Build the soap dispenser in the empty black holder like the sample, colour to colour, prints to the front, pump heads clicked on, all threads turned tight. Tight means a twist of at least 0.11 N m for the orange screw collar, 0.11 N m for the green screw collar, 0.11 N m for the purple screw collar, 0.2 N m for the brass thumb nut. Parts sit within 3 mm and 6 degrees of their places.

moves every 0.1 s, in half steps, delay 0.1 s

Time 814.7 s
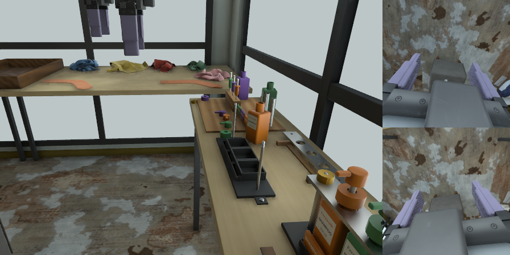C523 R474517393500600500507500400094e406469332 L435513459500600500507500400094e347463439

hold
B500501498
B499503492
B497507484
B495510476
B494513468
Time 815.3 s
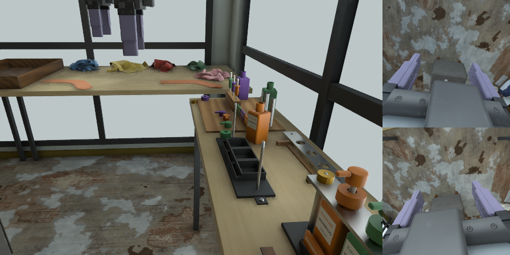C523 R474517391500600500505500400094e404469333 L436513458500600500505500400094e348463442

B494516461
B493520454
B492522447
B491524442
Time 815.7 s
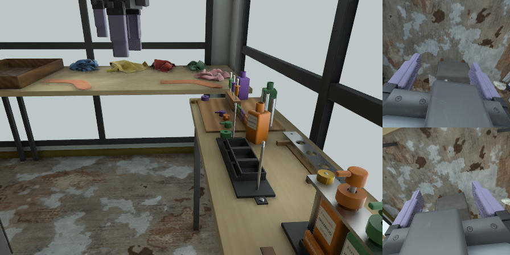C523 R471517387500600500493500400094e396469337 L442513458500600500493500400094e352463452

B490527437
B489529432
B489531428
B489532425
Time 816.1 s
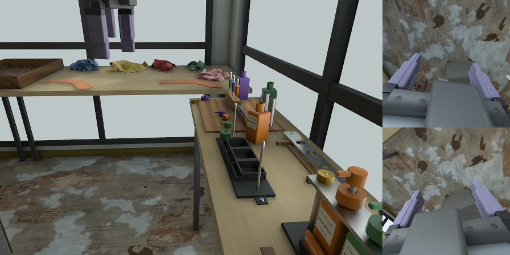C523 R466517380500600500473500404094e382469346 L451513456500600500473500404094e362463467

B489533422
B488533420
B488534419
B488534419
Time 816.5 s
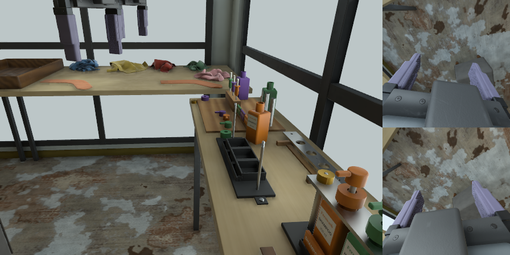C523 R458517373500600500451500413094e369469360 L462513450500600500451500413094e378463482

B488534420
B489533422
B489532424
B489531427
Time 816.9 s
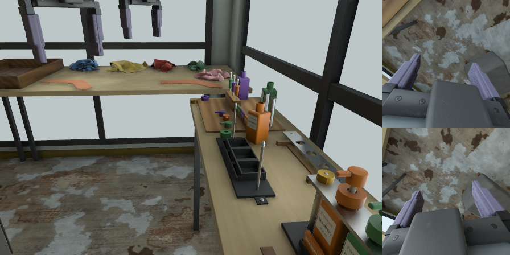C523 R448517368500600500431500428094e358469378 L471513442500600500431500428094e398463494

B489530430
B490528435
B491525440
B492522446
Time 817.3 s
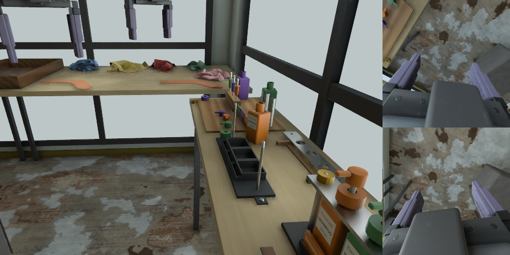C523 R439517366500600500417500444094e354469395 L477513433500600500417500444094e417463500

B492520452
B493517459
B494514466
B496511473
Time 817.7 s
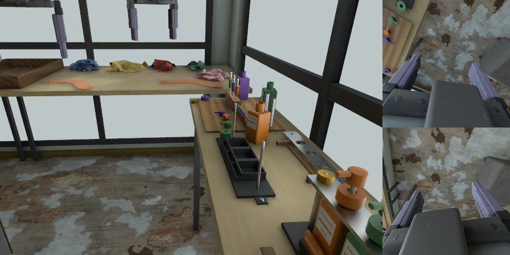C523 R433517366500600500409500458094e352469408 L480513426500600500409500458094e431463501

B497508481
B498505489
hold
hold
